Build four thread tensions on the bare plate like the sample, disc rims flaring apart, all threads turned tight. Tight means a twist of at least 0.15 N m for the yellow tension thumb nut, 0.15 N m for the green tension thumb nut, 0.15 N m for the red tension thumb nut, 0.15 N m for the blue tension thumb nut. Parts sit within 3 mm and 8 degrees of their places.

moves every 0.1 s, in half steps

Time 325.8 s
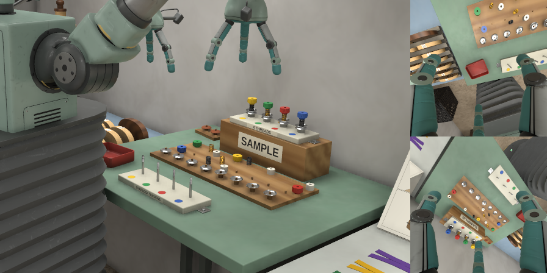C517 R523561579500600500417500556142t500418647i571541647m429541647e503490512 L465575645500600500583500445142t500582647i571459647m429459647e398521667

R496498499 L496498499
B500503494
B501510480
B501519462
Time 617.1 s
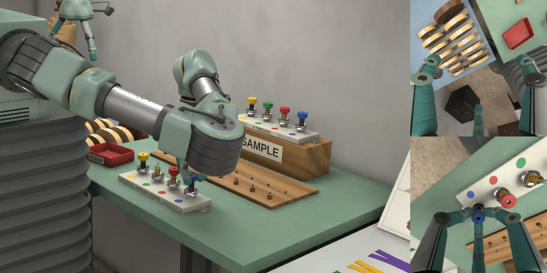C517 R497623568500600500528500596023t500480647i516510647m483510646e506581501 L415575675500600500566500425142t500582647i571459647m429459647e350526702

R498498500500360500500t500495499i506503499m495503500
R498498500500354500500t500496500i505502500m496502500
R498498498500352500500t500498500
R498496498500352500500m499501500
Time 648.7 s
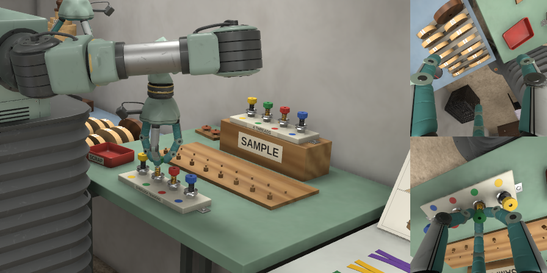C517 R478621590500600500517500598018t500484646i516509646m487508646e515547533 L414575675500600500566500425142t500582647i571459647m429459647e350526702

R498504500
R496506499
R496506499
R498504500
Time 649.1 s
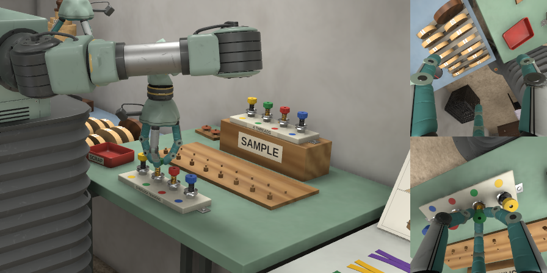C517 R478622590500600500518500598018t500484646i516509646m487508646e515547533 L415575676500600500566500425142t500582647i571459647m429459647e350526702

hold
hold
R496500499t501514493i480490488
R498502500
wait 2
R498502500500546500500t501519489i474486482m525487483
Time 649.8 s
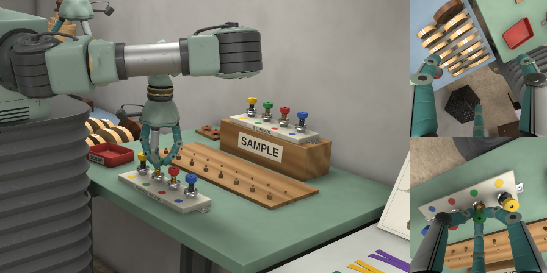C517 R478622590500600500517500598018t500484646i516509645m487508646e515547534 L414575675500600500566500425142t500582647i571459647m429459647e350526702

R498502500500590500500t501520489i472485481m526487482
R498500500500626500500t501520489
R498500500500640500500t501520489i472485481
R498500502500646500500
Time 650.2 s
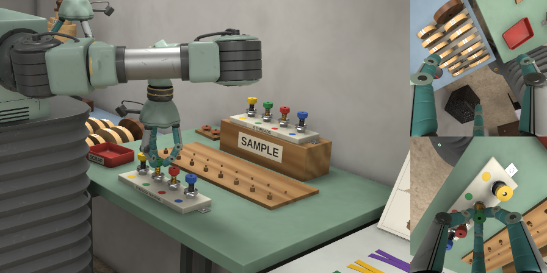C517 R478623590499600500568501573017t500484646i516509645m487508646e516551533 L414575675500600500566500425142t500582647i571459647m429459647e350526702

R498500502500648498500
R500500502500648498500
R500500502500646498500
R500500502502646498500
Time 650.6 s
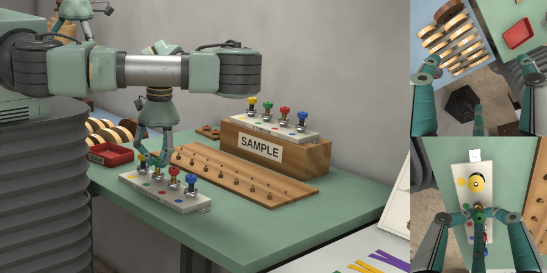C517 R477623590500600500600500501017t500484646i516509645m487508646e516557533 L414575675500600500566500425142t500582647i571459647m429459647e350526702

R502500502502646498500
R502500502502648500500
R502500500500648500500
R502500500500648500500
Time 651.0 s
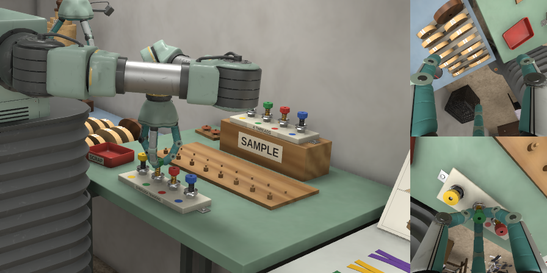C517 R477623591500600500569500428017t500484646i516509645m486508646e516563532 L414575675500600500566500425142t500582647i571459647m429459647e350526702

R502500500500646498500
R502500498500646498500
R502500498500648500500
R502500498500648500500
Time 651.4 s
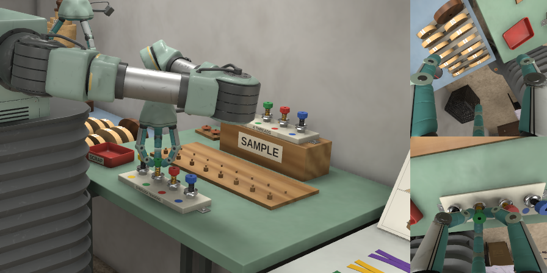C517 R477623591500600500495500400017t500484646i516509645m486508646e515569532 L414575676500600500566500425142t500582647i571459647m429459647e350526702

R502500498500648500500
R500500498500648500500e491552506
R501500496500648500500
R501500496500646500500e491542504
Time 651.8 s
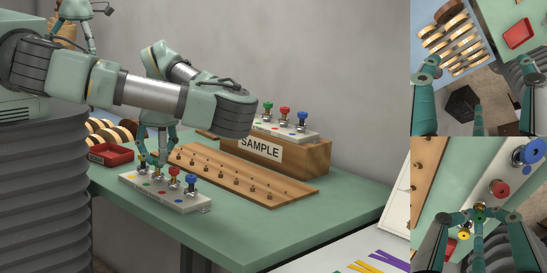C517 R477623591500600500423500436017t500484646i516509645m487508646e514577533 L414575676500600500566500425142t500582647i571459647m429459647e350526702

R501500496498646500500e495526505
R499500496498646500500e497514504
R499500496498646500500e500508500
R499500496500646500500e498502502
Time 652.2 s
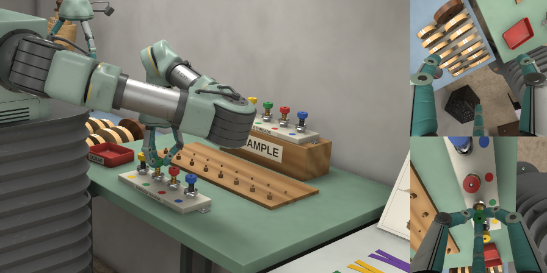C517 R478623591500600500401500512017t500484646i516509645m487508646e513580533 L414575676500600500566500425142t500582647i571459647m429459647e350526702

R497500495500646500500e500502498
R496500497500646500500e498510502
R496500497500646500500
R496500497500646502500t501520489i472484480
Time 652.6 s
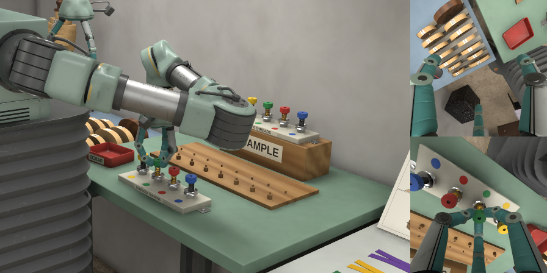C517 R478623591500600500441500581017t500484646i516509645m487508646e513581533 L415575675500600500566500425142t500582647i571459647m429459647e350526702

R496500499500638500500
R496500499500600500500
R496500499500558500500
hold
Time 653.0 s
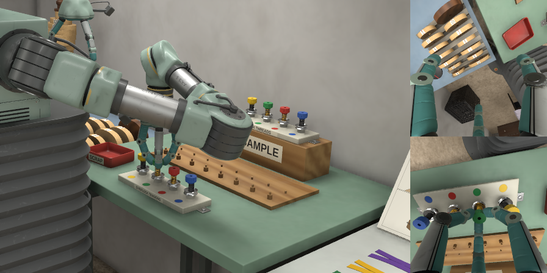C517 R478623591500600500499500600017t500484646i516508645m487508646e512586534 L415575675500600500566500425142t500582647i571459647m429459647e350526702

hold
hold
hold
R496500501500494500500t501511495i484492492m514494493
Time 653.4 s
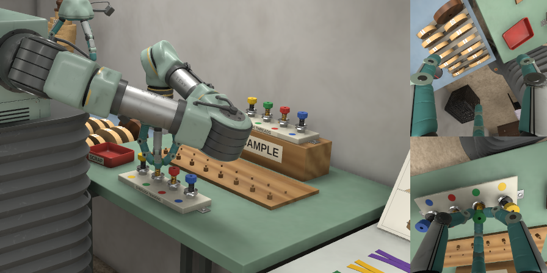C517 R478623590500600500502500600017t500484646i516509645m487508646e512587534 L415575675500600500566500425142t500582647i571459647m429459647e350526702

R496500501500484500500t500499500i499500500m501500500
R496500501500448500500t500499500i501501500m499501500
R496500499500406500500t500498500i503501500m499501500
R498500500500376500500t500497500i504501500m498503500
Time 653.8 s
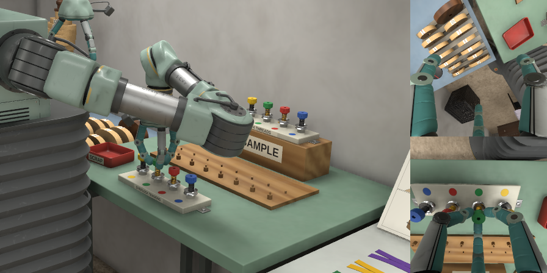C517 R478623591500600500471500596023t500481646i518510646m483509647e512585534 L414575675500600500566500425142t500582647i571459647m429459647e350526702

R498498498500362500500t500495499i505502500m496504499
R498496498500358500500t500494500i503502501m495504500
R498496498500358500500
R498496498500358500500t500498501i501501501
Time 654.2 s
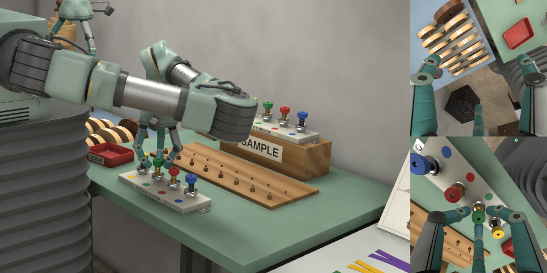C517 R478623591500600500411500546034t500475646i522512646m479512646e514577533 L414575676500600500566500425142t500582647i571459647m429459647e350526702

R498498500500356500500
R498498500500356500500i500501500
R498498500500356500500
R498496498500358500500
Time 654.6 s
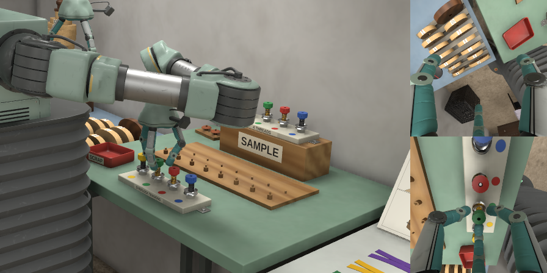C517 R477623591500600500406500467034t500475647i522513647m478513646e515570533 L414575676500600500566500425142t500582647i571459647m429459647e350526702

R498496498500358500500
R500496498500358500500
R500496498500356500500
R498496498500356500500
